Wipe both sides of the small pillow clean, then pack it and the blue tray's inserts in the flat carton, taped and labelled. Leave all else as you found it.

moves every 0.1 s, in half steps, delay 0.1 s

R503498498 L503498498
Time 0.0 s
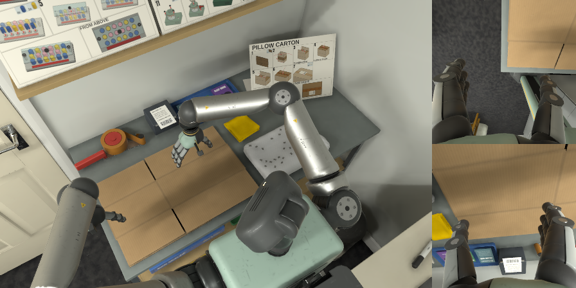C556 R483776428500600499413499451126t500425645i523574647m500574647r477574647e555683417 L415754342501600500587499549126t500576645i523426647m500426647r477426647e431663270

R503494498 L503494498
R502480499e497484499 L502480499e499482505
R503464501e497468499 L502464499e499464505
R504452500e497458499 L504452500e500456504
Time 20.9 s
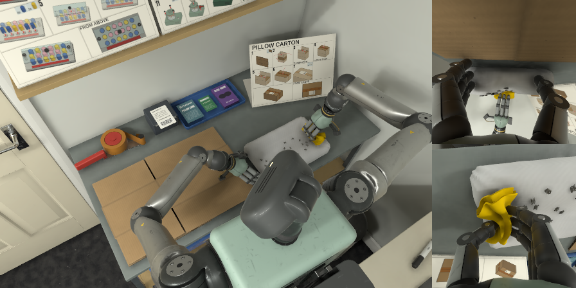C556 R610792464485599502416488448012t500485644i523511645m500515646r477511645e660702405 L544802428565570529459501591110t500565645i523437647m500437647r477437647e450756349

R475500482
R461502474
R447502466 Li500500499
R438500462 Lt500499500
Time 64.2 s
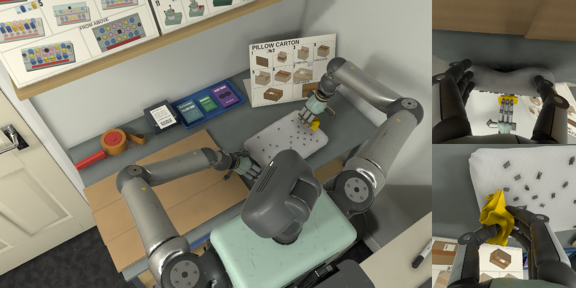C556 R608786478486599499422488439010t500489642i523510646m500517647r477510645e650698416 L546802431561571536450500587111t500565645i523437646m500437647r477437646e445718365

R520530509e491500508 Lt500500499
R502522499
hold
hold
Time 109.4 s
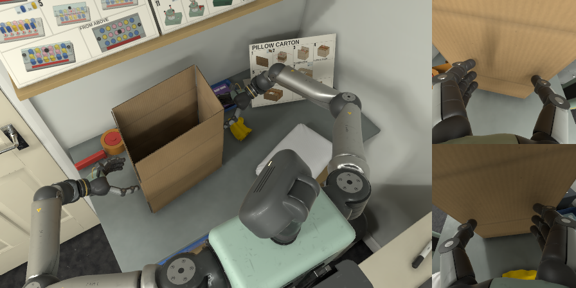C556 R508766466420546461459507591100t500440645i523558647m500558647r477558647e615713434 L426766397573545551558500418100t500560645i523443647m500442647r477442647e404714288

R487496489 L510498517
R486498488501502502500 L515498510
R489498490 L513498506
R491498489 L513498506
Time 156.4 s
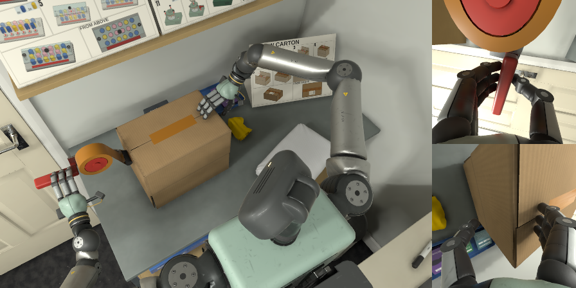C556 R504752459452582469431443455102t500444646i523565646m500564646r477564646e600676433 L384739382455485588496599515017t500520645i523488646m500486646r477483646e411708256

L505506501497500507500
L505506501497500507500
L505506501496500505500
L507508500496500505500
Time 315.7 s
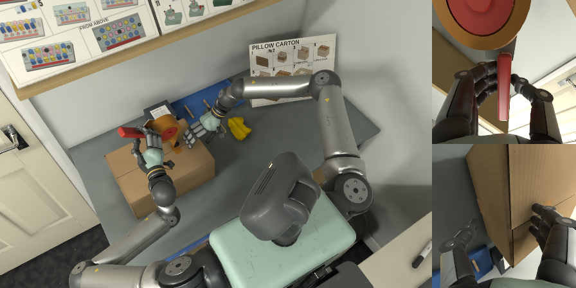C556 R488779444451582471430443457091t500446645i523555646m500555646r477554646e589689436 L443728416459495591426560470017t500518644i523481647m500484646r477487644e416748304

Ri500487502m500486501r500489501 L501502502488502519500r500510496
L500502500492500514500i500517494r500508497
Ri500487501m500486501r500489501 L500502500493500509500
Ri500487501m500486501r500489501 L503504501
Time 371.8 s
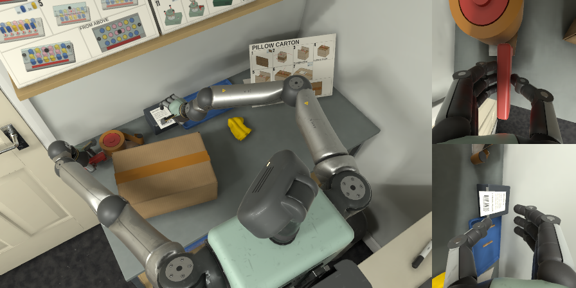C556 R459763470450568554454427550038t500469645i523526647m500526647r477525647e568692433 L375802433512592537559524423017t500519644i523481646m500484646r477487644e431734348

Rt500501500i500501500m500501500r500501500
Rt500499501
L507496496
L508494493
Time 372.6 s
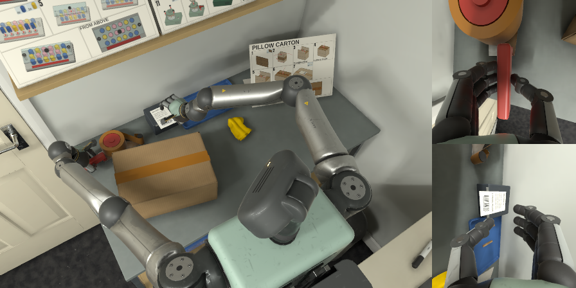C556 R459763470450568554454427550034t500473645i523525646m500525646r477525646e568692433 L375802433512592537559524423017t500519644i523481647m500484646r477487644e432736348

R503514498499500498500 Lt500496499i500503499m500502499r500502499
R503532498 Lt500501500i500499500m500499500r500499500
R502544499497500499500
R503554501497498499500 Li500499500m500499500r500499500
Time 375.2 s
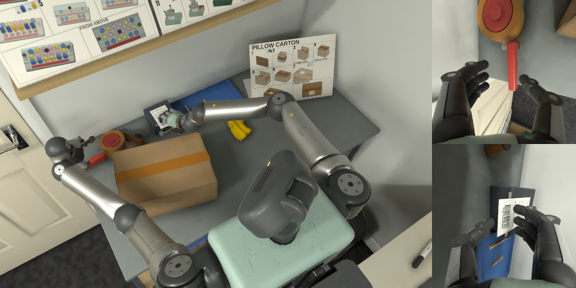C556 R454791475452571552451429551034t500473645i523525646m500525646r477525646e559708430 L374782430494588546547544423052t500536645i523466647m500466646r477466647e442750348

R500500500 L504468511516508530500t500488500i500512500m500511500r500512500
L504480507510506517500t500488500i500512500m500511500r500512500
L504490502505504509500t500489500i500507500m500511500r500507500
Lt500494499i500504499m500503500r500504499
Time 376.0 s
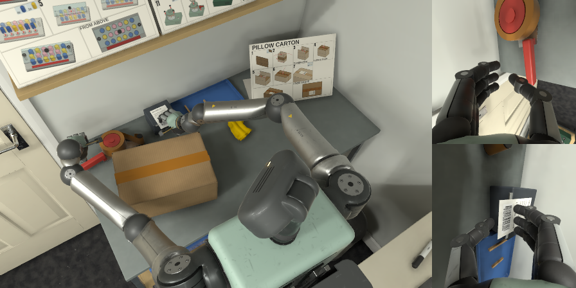C556 R454791475452571552451429551034t500473645i523525646m500525646r477525646e558709430 L374774433478579558528562427016t500517645i523485647m500483646r477485647e447758343

L502498499t500498500i500501500m500502500r500501500
L500498500t500499500i500502500m500501500r500502500
Lt500496498i500504499m500503499r500504499
Lt500502501i500499500m500499500r500499500
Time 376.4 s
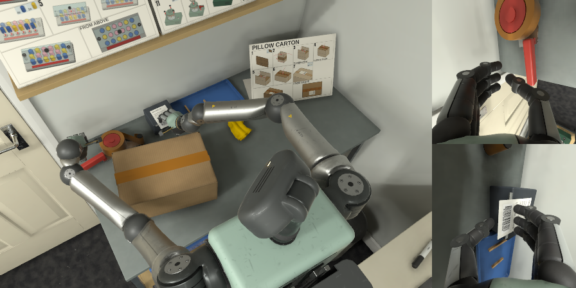C556 R454792475452571552451429551034t500473645i523525646m500525646r477525646e558709430 L373774433478579558528562427008t500512643i523488646m500486646r477488646e446758343

Lt500503502i500499501m500500501
Lr500497501
Rt500504500i500497500m500497500r500497500
Rt500505500i500495500m500495500r500495500
Rt500505500
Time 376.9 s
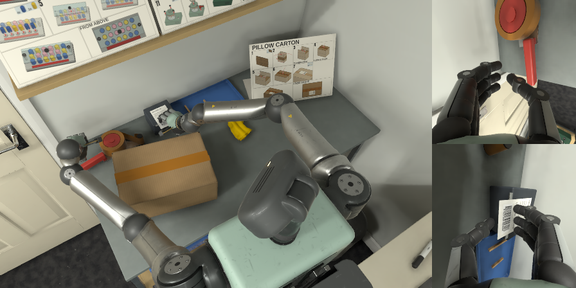C556 R454792475452571552451429551032t500474645i523524646m500524647r477524646e558709430 L373774433478579558528562427010t500514645i523487647m500487647r477487646e446758343

Rt500505500i500495500m500495500r500495500
Rt500505500i500495500m500495500r500495500
Rt500505500i500495500m500495500
Rt500505500i500495500m500495500r500495500
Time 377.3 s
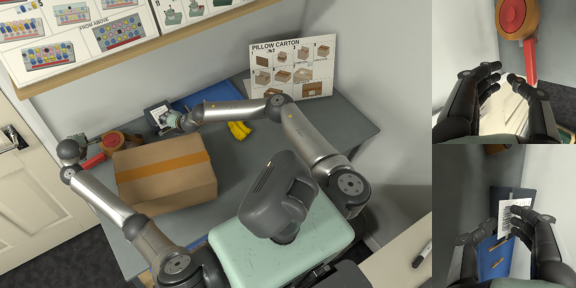C556 R454792475452571552451429551020t500480645i523518646m500518647r477518646e558709430 L373774433478579558528562427010t500514645i523487647m500487647r477487646e446758343

Rt500505500i500495500m500495500r500495500
Rt500505500i500495500m500495500r500495500
Rt500505500i500495500m500495500r500495500
Rt500505500i500495500m500495500r500495500
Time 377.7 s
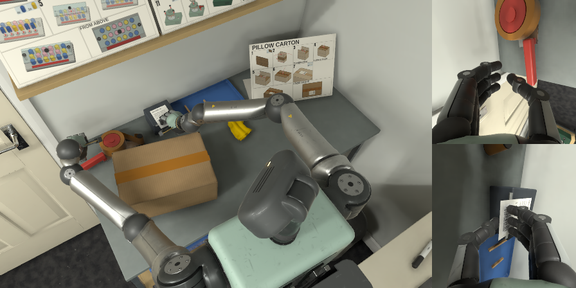C556 R454792475452571552451429551008t500486645i523512647m500512647r477513646e558709430 L374774433478579558528562427010t500514645i523487647m500487647r477487646e446758343

Rt500505500i500495500m500495500r500495500
Rt500501500i500499500m500495500r500495500
Rm500500499r500495500
Rt500503499i500498499m500498499r500499500
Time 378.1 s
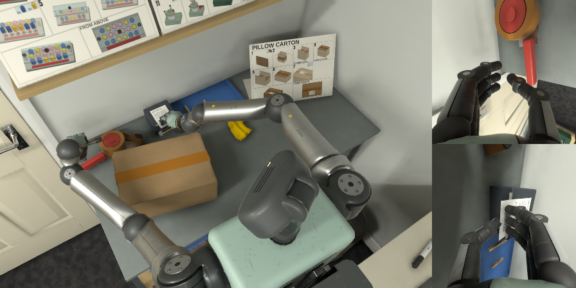C556 R454791475451570552451429551004t500487646i523510647m500509647r477508647e558709430 L374774433478579558528562427010t500514645i523487647m500487647r477487646e446758343

Rt500508497i500495499m500496499r500499499
Rt500512495i500494498m500495498r500497498
Rt500513494i500493497m500494497r500495497
Rt500511495
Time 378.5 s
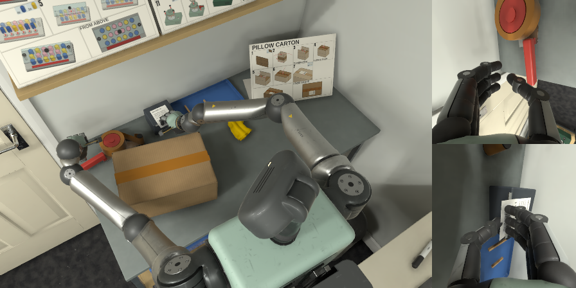C556 R454791475451570552452429551002t500490645i523510647m500509647r477508646e559709430 L374774433478579558528562427010t500514645i523487647m500487647r477487646e446758343

Ri500492497m500493498
Rm500493498
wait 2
Ri500492497
Le475490489
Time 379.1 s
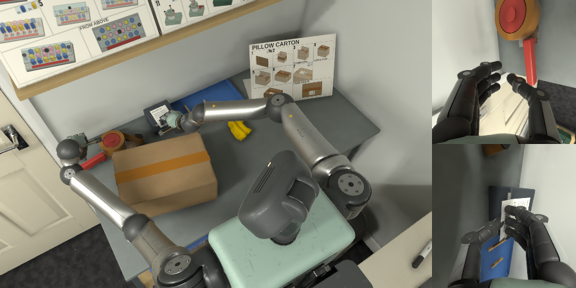C556 R454791475451570552452429551000t500491644i523510647m500509647r477507646e559709430 L374774433478579558528562427010t500514645i523487647m500487647r477487646e446758343

Le461484481
Le457480479
L502496499e457478479
L502496499500500500500e454476478
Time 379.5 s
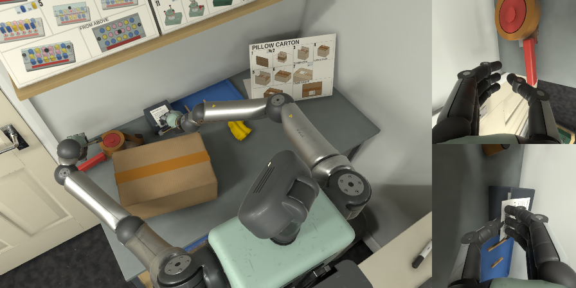C556 R454791475451570552452429551000t500491644i523510647m500509647r477507646e559709430 L374775433477579557528562427010t500514645i523487647m500487647r477487646e440756340

Re491498496 Le456474477
Le455470476
L502496499e458468476
Le458466476
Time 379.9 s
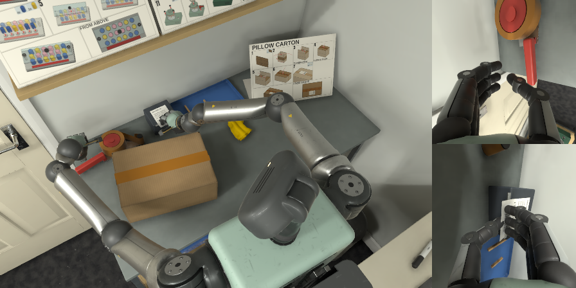C556 R454791475451570552452429551000t500491644i523510647m500509647r477507646e558708430 L374775433477579557528562426010t500514645i523487647m500487647r477487646e431751335

Le462466476
Le463464478
Rt500508497i500491497r500497499 Le466462478
L502494499e468458482
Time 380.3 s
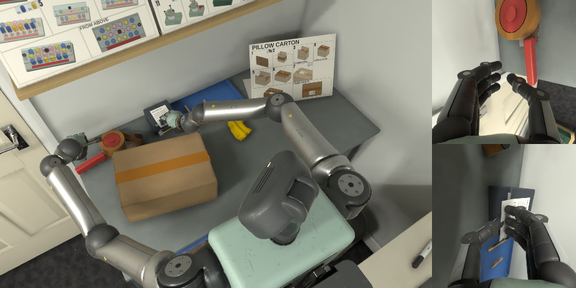C556 R454791475451570552452429551000t500491644i523510647m500509647r477507645e558708430 L374775433477579557528562426010t500514645i523487647m500487647r477487646e423744329

Le472458484
Le475460485
Le476458487
Le478456490
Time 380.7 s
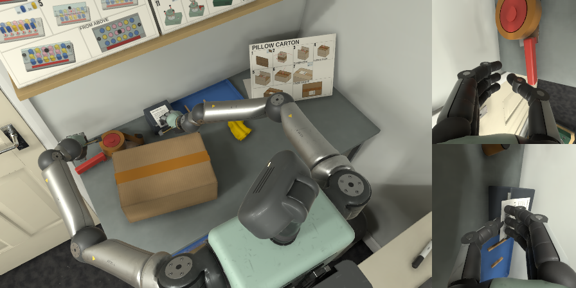C556 R454791475451570552452429551000t500490644i523509647m500508647r477507646e558708430 L374774433477579557528561426010t500514645i523487647m500487647r477487646e415734323

Le481456492
Le484458493
Le486458497
Le487454498
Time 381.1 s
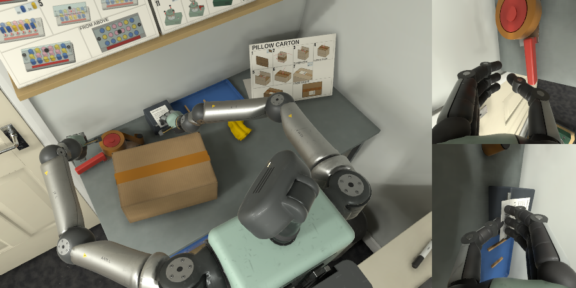C556 R454791475451570552452429551000t500491644i523509647m500508647r477507646e558708430 L374774433478579557528561426010t500514645i523487647m500487647r477487646e411727321

Le490456499
Le492456502
Le495460503
Le497466507
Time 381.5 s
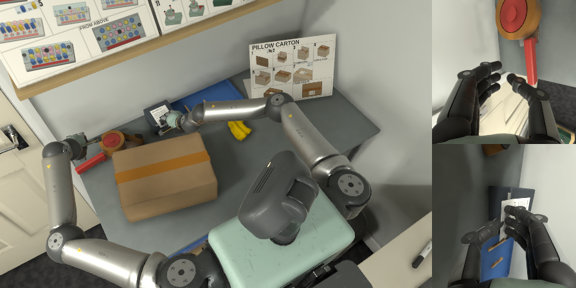C556 R454791475451570552452429551000t500491644i523509647m500508647r477507646e558708430 L374775433478579557528561426010t500514645i523487647m500487647r477487646e409717319

L504498500
hold
hold
R503502498 L505496497
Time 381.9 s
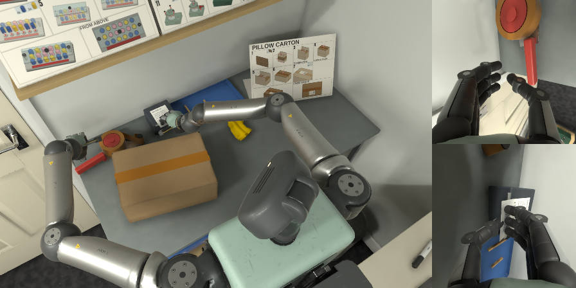C556 R454791475451570552452429551000t500490645i523509647m500508647r477507646e558708430 L374774433478579557528561426010t500514645i523487647m500487647r477487646e408713319

R505498497 L513492490498508501500
R506490494 L524486478497522502500
R507474491 L543474458493540504500
R509456488t500507497i500491496m500493497r500499500 L560464441488554507500
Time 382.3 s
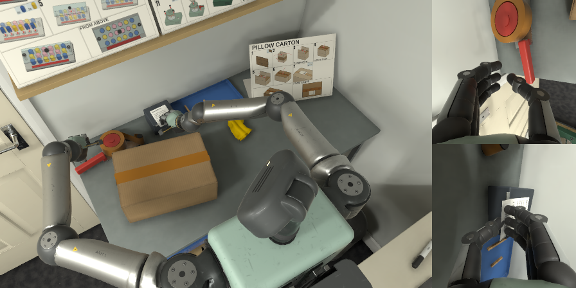C556 R454789475451571552451429551000t500492644i523507646m500508647r477505645e559707430 L379772428486581558514559421010t500514645i523487647m500487647r477487646e406711313

R510430489i500495497r500498499 L571458432485564506500e490464464
R511412491i500499499m500493497 L575458430485568506500
R507394491t500504498i500502501e507444500 L575460430484570508500
R508382490i500501501m500492497r500498500e510432497 L578462428482570506500
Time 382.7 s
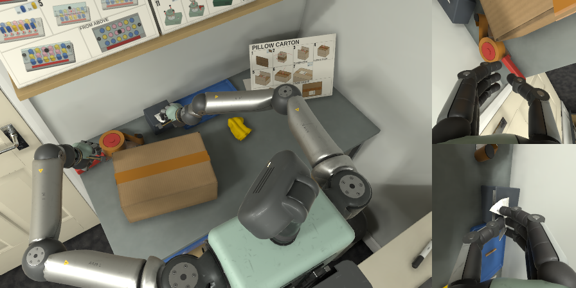C556 R455770473451570552451429551000t500494643i523502644m500507646r477504644e563697431 L394764413508586550470550419010t500514645i523487647m500487647r477487646e404704304

R509382483500498500500e511434496 L578460428482570506500e502448496
R510386473499492503500e522444498 L581458426482572509500e504426500
R515408454501480506500i500499500e543460505 L580458424482570509500e508420502
R516428432501470509500e562474510 L580460427484568508500e513420506
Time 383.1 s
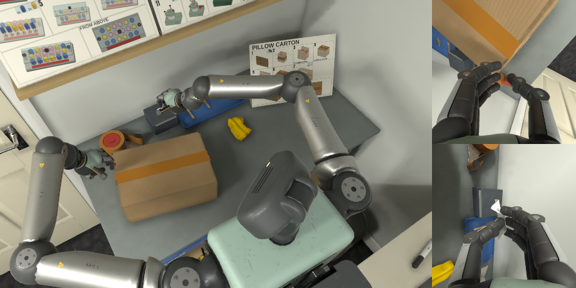C556 R456749468448569549450428548000t500494643i523503644m500507646r477503645e567686431 L409756399522592533433539436010t500514645i523487647m500487647r477487646e404694302

R518450410501458513500e576492515 L572464434485562506500e517428509
R517466392502448515500e586508516 L560468441485552506500e517438513
R517476385503444517500e583520514 L543478458489536504500e515454514
R518482382503440517500e576528510 L527486475492524502500e511470510
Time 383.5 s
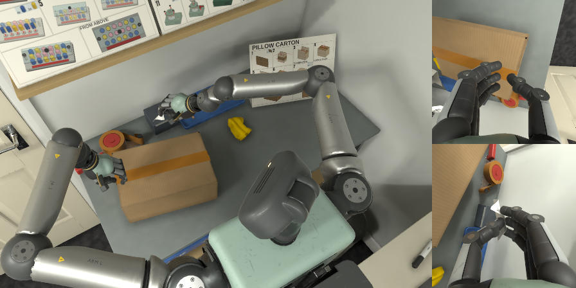C556 R459738447428563530445422529000t500494643i523502644m500507646r477503645e583683434 L423749385527595513411530466010t500514645i523487647m500487647r477487646e407680301

R515492381501440518500e565536508 L513494487e506486510
R514502382501442518500m500491496e548542506
R514512380502440520500e538544505
R516518383502440520500
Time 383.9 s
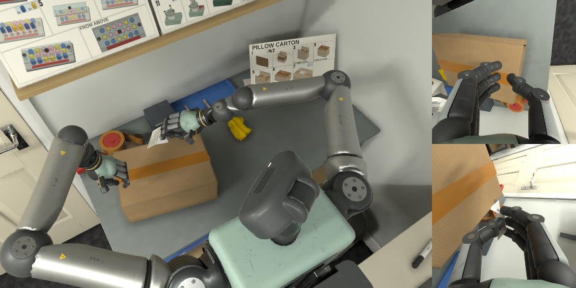C556 R463737418414550492450414500000t500494643i523502644m500507646r477502645e599691436 L425748382527596509408529472010t500514645i523487647m500487647r477487646e408676301

R515518393501446518500
R511516409501454513500t500504499
R506512436501468509500
R504508460500480507500
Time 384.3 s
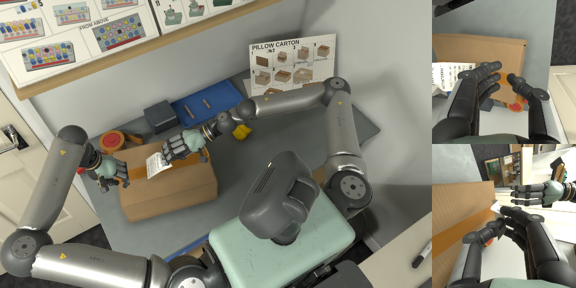C556 R465740398417542464461409484000t500493644i523502644m500507646r477502645e599699437 L425749382528596508408529472010t500514645i523487647m500487647r477487646e408676302

R505502481500490504500t500505498i500499500r500499500
hold
Rm500490496
hold
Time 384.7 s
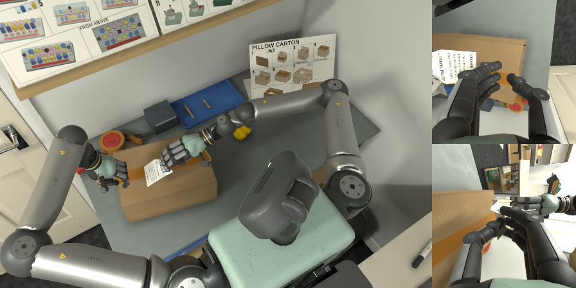C556 R465741395418541460464409482000t500494644i523502645m500507646r477502645e599700437 L425749382528596508408529472010t500514645i523487647m500487647r477487646e408676302

R502500499
R502506496 L505500501
R502516496 L510500501499500503500e505488509
R504530495 L515502502e506484510
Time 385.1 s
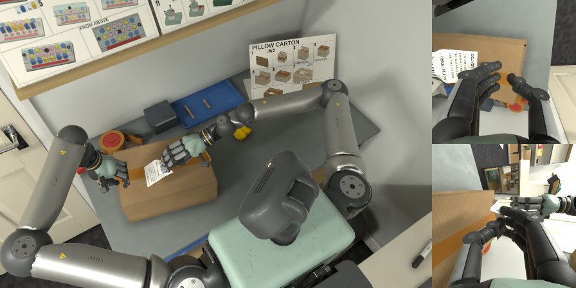C556 R465742395418541460464409482000t500493644i523502645m500507647r477502645e599700437 L426749383527596508408529472010t500514645i523487647m500487647r477487646e408676302

R506542494500498500500 L521502504500502504500e507486512
R508550493e494522501 L524506505499502505500e506488515
R509552495 L525506506499500505500e508486516
R511548498501500497500 L525506506499500505500e509486518
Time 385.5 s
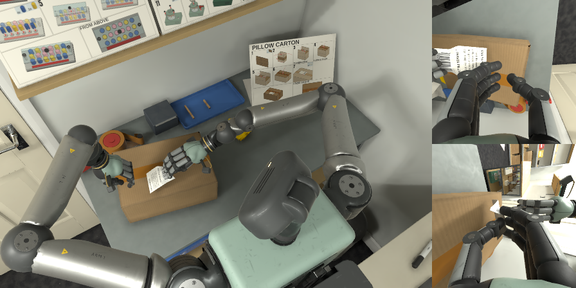C556 R466752394418541460463409482000t500493644i523502645m500507647r477502645e598704437 L429750384524597507407525472010t500514645i523487647m500487647r477487646e410673303

R513542499 L524506505499500505500e509488518
R517534501502500496500 L524506505499500505500e507490519
R521530504501500495500 L524506505500500507500
R521526504503500493500 L526508505498500508500
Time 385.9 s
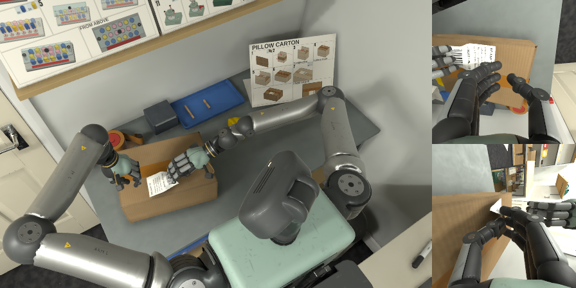C556 R469761394419543460461410481000t500493644i523502645m500507647r477502645e599708437 L434752385520598506406521472010t500514645i523487647m500487647r477487646e411670306

R519524505 L530512508496500509500
R514516503502500496500 L534516510497500511500
R511510503 L539520511497500514500
R506504499i500499500m500489495 L544522511496500516500
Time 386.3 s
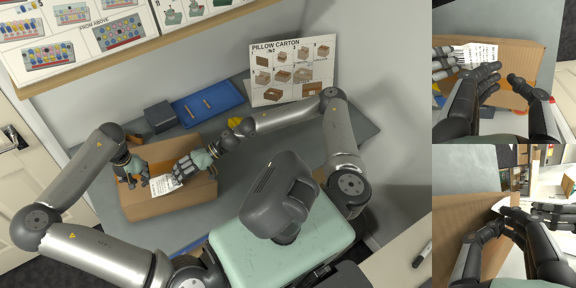C556 R472765396421547461458412480000t500493644i523502645m500507647r477502645e601709437 L440755387512599504405513472010t500514645i523487647m500487647r477487646e413669312

L546524510495500519500
L543524509494500517500
L538524510495500515500
L527526507497500511500e526498547
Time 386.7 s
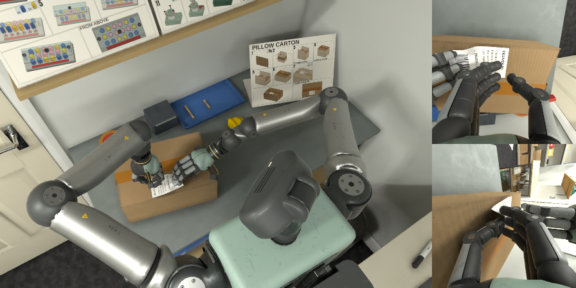C556 R473766396421547461458412480000t500493644i523502645m500507647r477502645e601709436 L449761390499600499404499471010t500514645i523487647m500487647r477487646e418667325

L518528503500500507500
Ri500498499 L510528501
L506528499
L503526498
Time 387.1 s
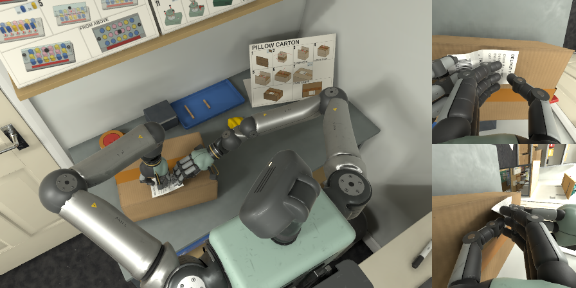C556 R473766396421547461458412480000t500493644i523502645m500507647r477502645e601709436 L453767391494600498404494471010t500514645i523487647m500487647r477487646e422668332

L503522498500500500500
L501516497
L498516497i500497501
Lr500499501
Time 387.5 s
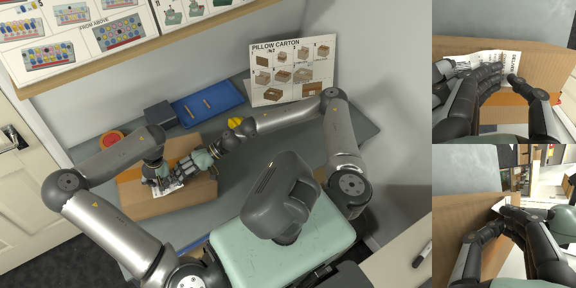C556 R473766395421547461458412480000t500493644i523501645m500507647r477502645e601709436 L453770391494600499404494471008t500514645i523490646m500489646r477488646e422670334

Li500496502
Li500495502m500497502
Lr500498502
Rt500504499m500491496 Li500494502
Rt500501500i500499500m500497499 Lm500496502
Rt500499500i500501500m500501500 Lt500501500i500493503r500497502
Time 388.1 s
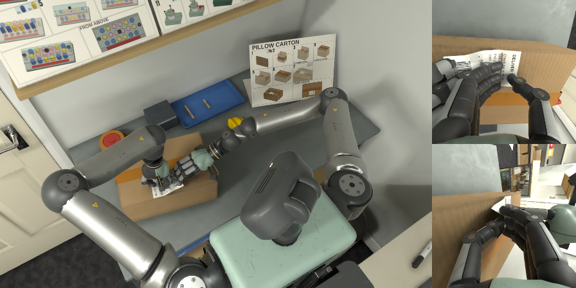C556 R473766395421547461458412480000t500493644i523501645m500507647r477502645e601709436 L453770391494600499404494472008t500514645i523490645m500489646r477488646e422670334

Rr500501500 Li500493503
Rt500499500i500501500m500501500r500502500 Li500492503m500495503
R500498500t500498500i500502500m500501500
Rt500496500i500504500m500503500r500504500 Li500491503r500496502
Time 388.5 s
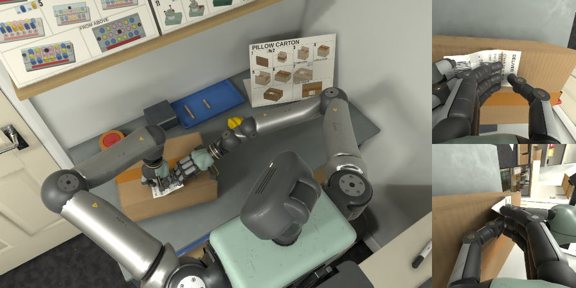C556 R473766395421547461458412480000t500492644i523503645m500509647r477503645e601709436 L453770391495600499404494472009t500515645i523489645m500489646r477488646e421670334

Rt500491500i500509501m500506500r500509501 Li500491504m500494503
Rt500486500i500513501m500509499r500513501 Li500491504r500496503
Rt500482500i500515502m500511500r500515502 Li500490504
Rt500481499i500514501m500510500r500514501 Lt500499500m500494503r500496503
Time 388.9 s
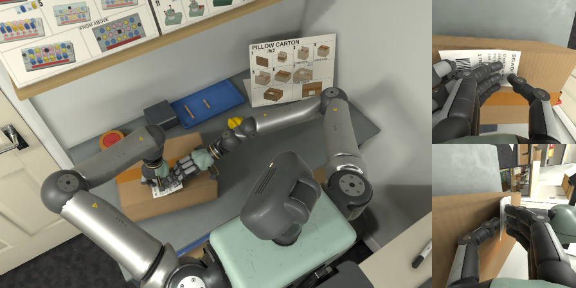C556 R473766395421547461458412480014t500483645i523512646m500515646r477512645e601709436 L453770391495600499404495472009t500515645i523489646m500488646r477488646e421670334

Rt500483499 L498518497m500493503r500495502
Rt500487499m500504500 Li500490504
Rr500505501
Rr500506502 Li500490503
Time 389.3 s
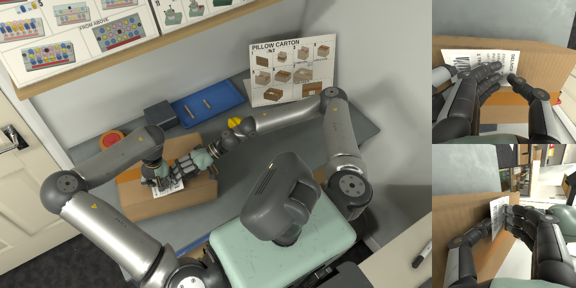C556 R472765395421547461458412479036t500470644i523523647m500523647r477520645e601708437 L453770391495600499404495472010t500514645i523487646m500487647r477487647e421670334

R505508501t500495500
R505506501t500496500r500507502
Rt500497501r500508502
R504504500t500498501r500508502
R505502501t500499501r500508502
